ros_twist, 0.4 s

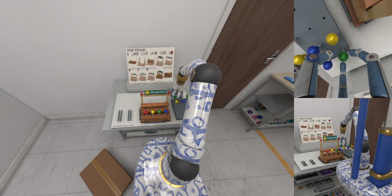R 558 -140 98, 0 1 -100, 87 50 0, 37, tips 0 -27 146, 24 13 146, -23 13 146. Base. Camera 17 146 738, 64 -4 -77, -7 -100 0

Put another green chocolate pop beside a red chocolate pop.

twist: {linear: {x: -0.002, y: 0.005, z: -0.006}, angular: {x: 0.00, y: 0.00, z: 0.00}}
gripper: {position: 0.024}
thumb: {thumb_x: 0.000, thumb_y: 0.015, thumb_z: 0.000}
index: {index_x: -0.020, index_y: -0.010, index_z: 0.000}
middle: {middle_x: 0.014, middle_y: -0.008, middle_z: 0.000}
cmd_vel: {linear: {x: 0.000, y: 0.000}, angular: {z: 0.000}}
